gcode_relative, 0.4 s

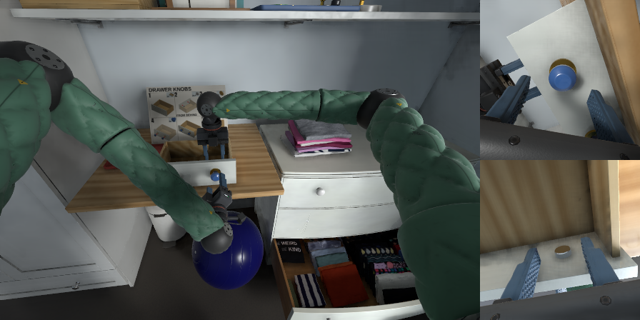R 764 -95 108, 0 0 -100, -15 -99 0, 50. L 656 -77 69, 99 -15 0, 9 61 -79, 70. Base. Camera 150 -27 531, 78 -22 -58, -27 -96 0

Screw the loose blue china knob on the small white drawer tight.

T1 G91 G1 X5.7 Y-0.4 Z67.7
T2 G91 G1 X-17.8 Y2.6 Z50.1
